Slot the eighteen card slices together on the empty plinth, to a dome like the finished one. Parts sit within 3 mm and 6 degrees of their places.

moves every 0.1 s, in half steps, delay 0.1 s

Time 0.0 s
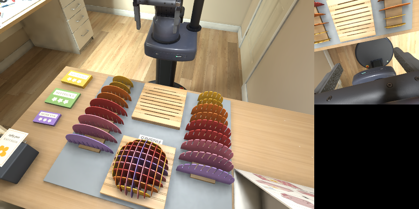C553 R501575383500600500401500516110e514495464

hold
B502505497
B508516489
B516530480
B521539474
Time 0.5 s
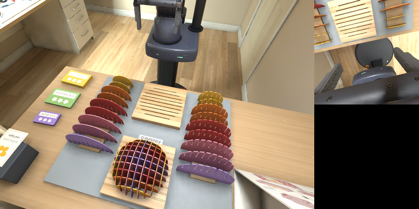C553 R503575379500600500402500519110e520495460

B521540473
B517532479
B510518488
R494498504
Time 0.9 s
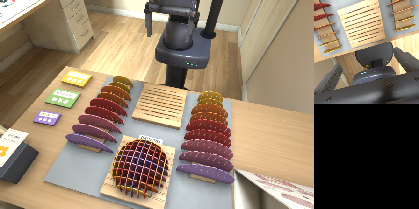C553 R511575369499600500403499525110e531495449

hold
hold
hold
hold
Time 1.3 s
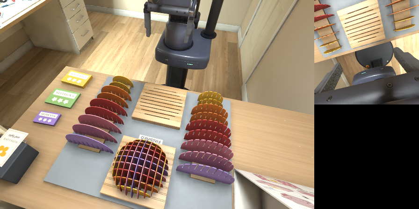C553 R509575370500600500403500525110e530495450

hold
hold
R518512498500488500460
R540526495500474500460
R556536491500458500460
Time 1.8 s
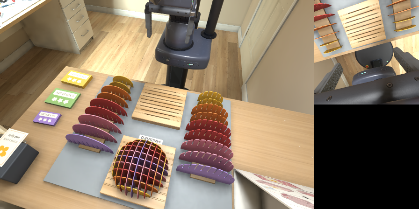C553 R514578370499600500401499516096e530495449

R566542489500446500460
R570548489500442500460
R570550491500440498460
R568550491500440498460
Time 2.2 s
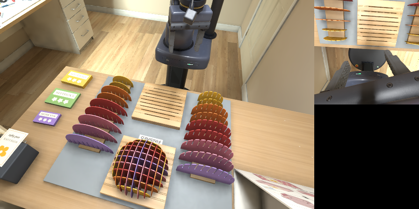C553 R527587367499600501402499478065e531495444

R568550489498440498463
R570552489498438498500
R566552489500440498500
R562556491500442500500
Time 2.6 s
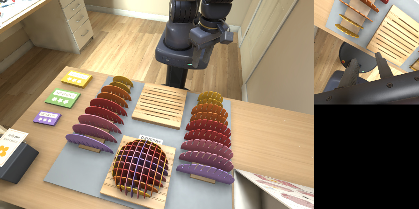C553 R543598364500600500423500436029e534496435

R562558491500440500500
R556558491500442498500
R548560493500446498500
R536556495498458498500
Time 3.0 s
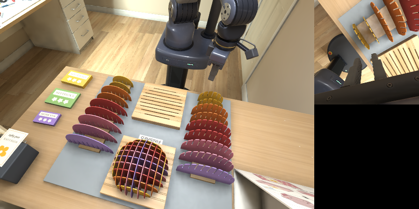C553 R556612362500600500459500409023e539500424

R520544498498474498500
R506524500
R500506502500498500500
R498498502500500500500
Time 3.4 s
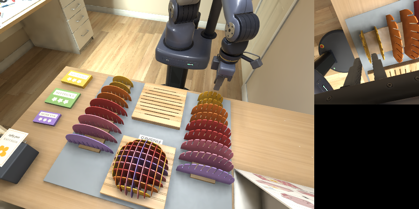C553 R560620362500600500475500403023e542501420

hold
R498502500
R498512500
R498524502
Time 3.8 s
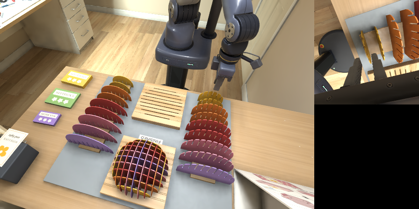C553 R560620362500600500475500403023e542502419

R496530502
R496532502
R498530502
R498528502500500500492
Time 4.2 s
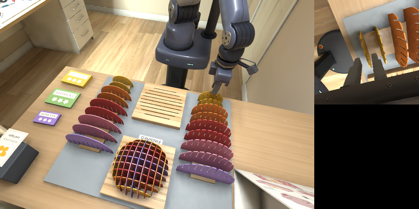C553 R560628362500600500475500403023e543504414

R498520500
R498514500
hold
hold
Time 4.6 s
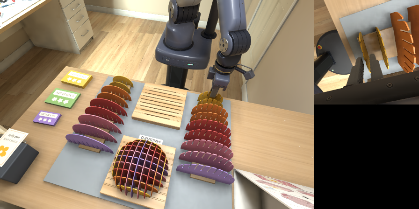C553 R560632362500600500475500403015e544506411

R500498502500500500484
hold
R498500502
hold
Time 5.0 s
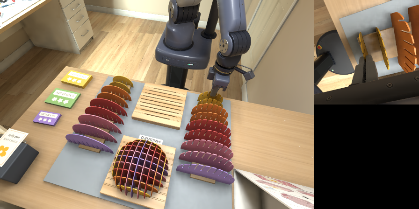C553 R560632362500600500475500403001e544506411

R498496502
R498478502
R496458502
R480448506498500498500
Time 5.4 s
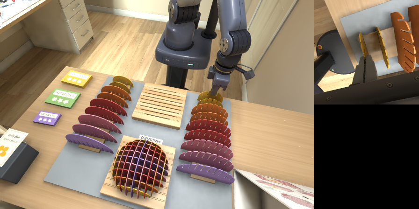C553 R560628362500600500475500403001e543504415

R460450511498500496500
R432458517500500496500
R412468524500500496500
R404478524498500496500
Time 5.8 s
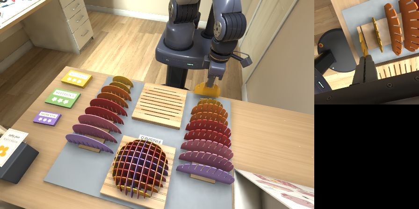C553 R549619365502600500475500403001e535499425

R401488526498500496500
R401498526500500496500
R401502526500500496500
R406510524
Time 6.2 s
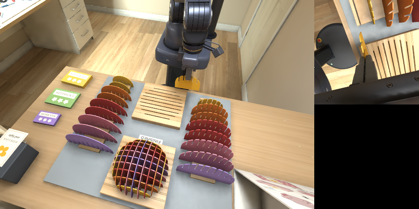C553 R527616370507600499475500403001e528497431

R418516522498500498500
R440522515
R462524509500500500500
R482518504
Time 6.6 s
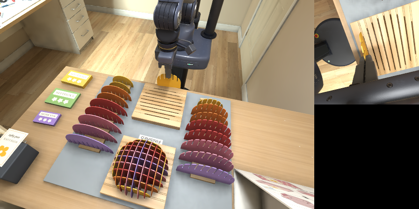C553 R511621375509600498475500403001e523498429

R494506502
hold
hold
R500508502
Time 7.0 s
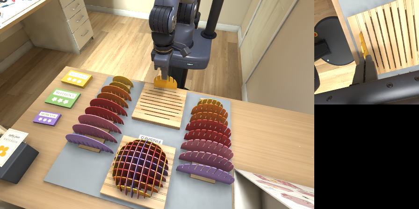C553 R510622375508600498475500403001e523498428

R500518504
R500518502
R498514502
R496512502
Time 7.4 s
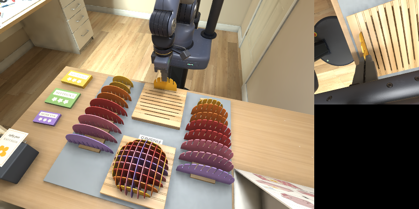C553 R510625375508600498475500403001e522499425

R494508502
R498506500502500506500
R502510500504500510500
R504512500504500512500
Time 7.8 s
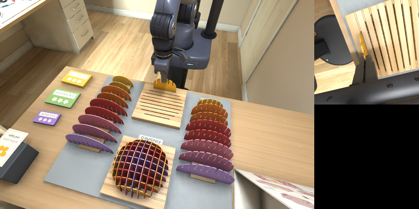C553 R511627375505600499475501403001e522500423

R504512500502500510500
R504510500500500506500
R502506500
hold
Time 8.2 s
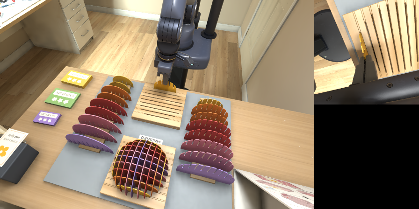C553 R511629375500600500475500403001e523501421

R498502500500500500500
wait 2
R498502500500500500510
R500502502500500500509
hold
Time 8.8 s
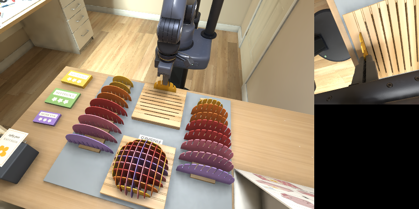C553 R511630375500600500475500403010e523501421

hold
R498486500
R498464500
R508450498500500500514
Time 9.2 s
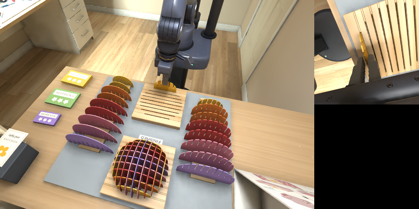C553 R511626375500600500475500403010e524500424

R522450492
R544458479
R569466467
R583478460
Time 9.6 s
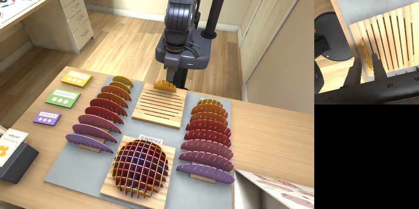C553 R521617370499600501475500403024e528498429

R589490458
R591500456
R591506456
R587512458
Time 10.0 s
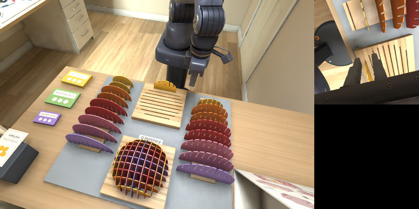C553 R543616359499600501475500403024e534500422

R583520460
R567524467
R548528477
R526524487
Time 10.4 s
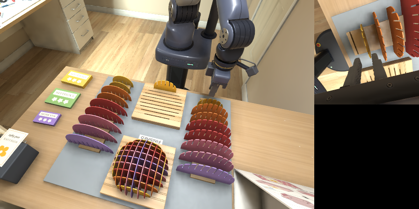C553 R556621353499600501475501403024e541504413

R508510496
hold
R498498502
hold
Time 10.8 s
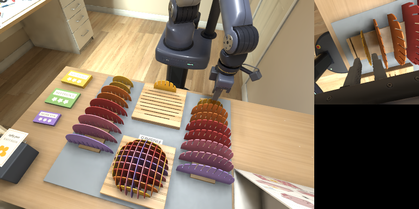C553 R557623352500600501475500403024e542505411

hold
hold
R496498502
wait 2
R498498502
hold
R498502502
R500516502
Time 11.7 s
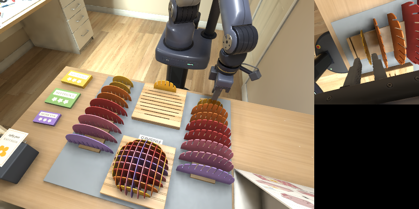C553 R557623352500600500475500403024e542505411

R500528502
R498532500
R498530500500500500492
R498522500
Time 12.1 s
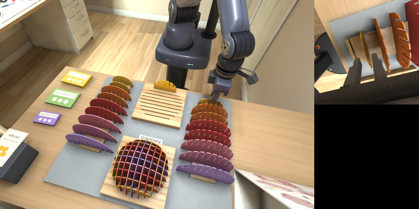C553 R557629352500600501475500403024e543508407

R500514502
hold
hold
R498500502500500500484
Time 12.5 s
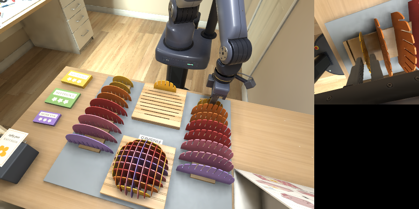C553 R557632352500600501475500403016e543508406

hold
hold
R498498502
R498494502
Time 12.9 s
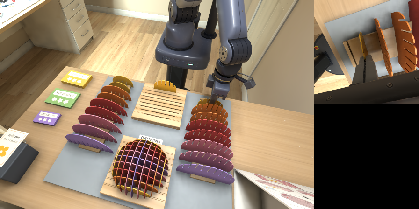C553 R557632352500600501475501403001e543508406

R498478502
R496456502
R488432500498500498500
R478418496
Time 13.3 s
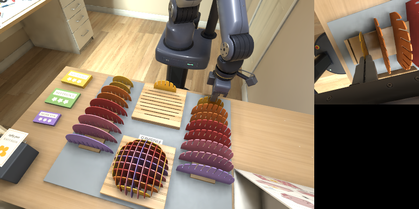C553 R557625352500600501475500403001e541505412

R458420491500500496500
R438432487500500496500
R422448484
R414462482498500498500
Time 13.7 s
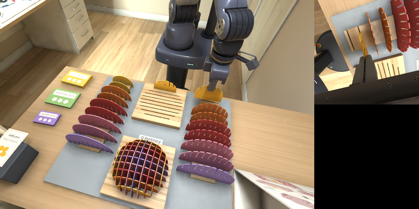C553 R546609350502600500475500403001e535501419

R410480482498500496500
R406492482
R406504480500500498500
R410514480500500498500
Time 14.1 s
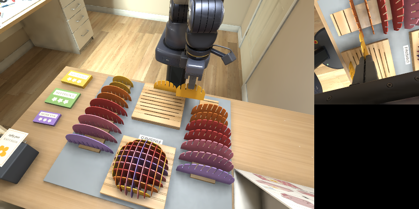C553 R523606345505600499475500403001e527502417

R412526482498500498500
R416538484498500498500
R432548485
R452554489498500498500
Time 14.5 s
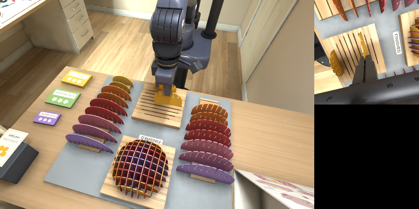C553 R506614341507600498475500403001e520506410

R470550495
R486538498
R496520500
hold
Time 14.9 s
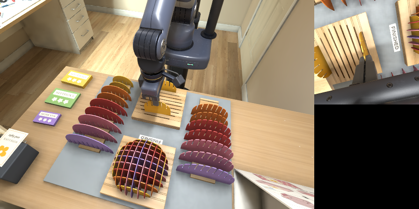C553 R501622340508600498475500403001e516510404

hold
hold
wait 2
R502498502
hold
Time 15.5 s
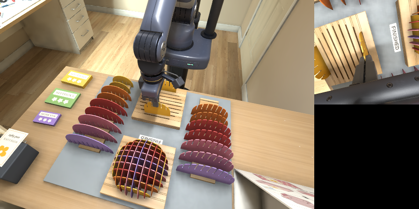C553 R502622340508600498475500403001e516510405

hold
hold
R498506502
R498516502
R498518502
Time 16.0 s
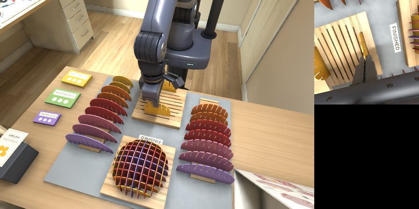C553 R502624340508600498475500403001e516510404

R498516504
R496510504
R494506502
R498506502502500504500
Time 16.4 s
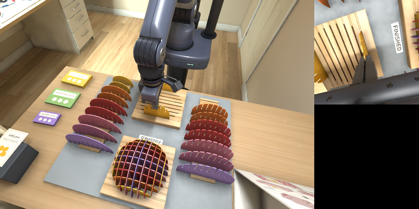C553 R501627341508600498475500403001e515511402

R502508500504500510500
R504512500504500512500
R504512500502500510500
R504510502500500506500
